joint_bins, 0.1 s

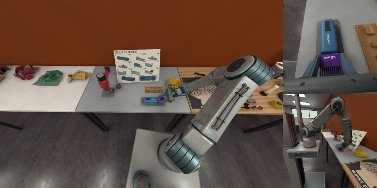R joints 37 50 31 118 33 39 39, 463 73 41, -9 72 -69, 99 13 0, 48. Torso joints 546. Base. Camera -4 162 728, 58 9 -81, 16 -99 0

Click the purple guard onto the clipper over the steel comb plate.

128 128 128 128 128 128 128 139 128 128 128 128
